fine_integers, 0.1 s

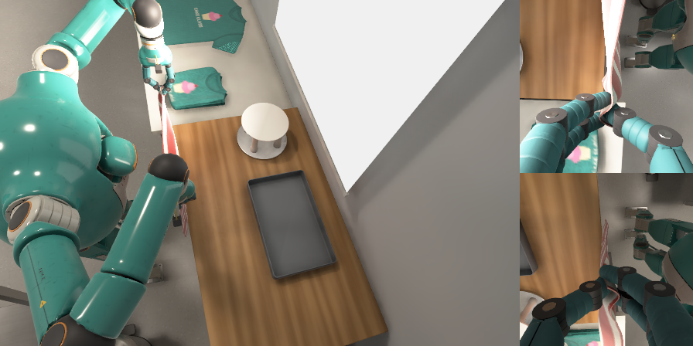R 296 -198 284, -1 17 -98, -100 0 1, 0, tips 0 -1 144, 12 1 147, -12 4 146. L 299 195 277, -1 -17 -99, -100 0 1, 0, tips 0 4 146, 12 -2 147, -12 -7 147. Base. Camera 334 -547 1059, 21 44 -87, 96 -25 11
29638,-19835,28352,-21328,21394,2005,0,0,-127,14443,1152,140,14698,-1152,385,14610,29919,19503,27744,21305,-21274,1630,0,0,431,14573,1151,-241,14720,-1151,-664,14717,0,0,0

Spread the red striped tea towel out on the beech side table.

29417,-19722,24453,-21412,21527,2311,0,0,2446,12668,1151,-2166,13255,-1152,-1744,13337,29585,19412,23846,21071,-21179,1405,30,0,-2570,12514,1152,2165,13241,-1151,1861,13317,21,-3,0
